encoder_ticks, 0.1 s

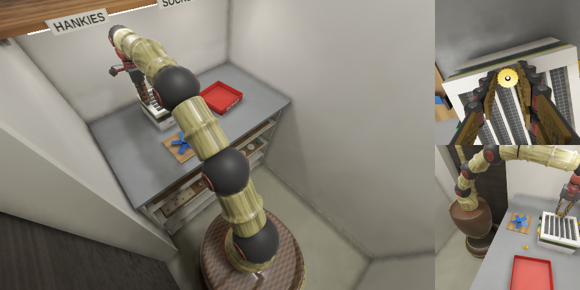R joints 4 40 10 49 0 81 100, 791 -47 944, 0 0 -100, 97 -23 0, 27. Torso joints 29. Base. Camera 36 143 1512, 45 -39 -80, -65 -76 0
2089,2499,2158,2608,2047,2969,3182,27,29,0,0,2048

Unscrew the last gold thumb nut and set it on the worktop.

2089,2502,2156,2605,2046,2972,3132,15,29,0,0,2048
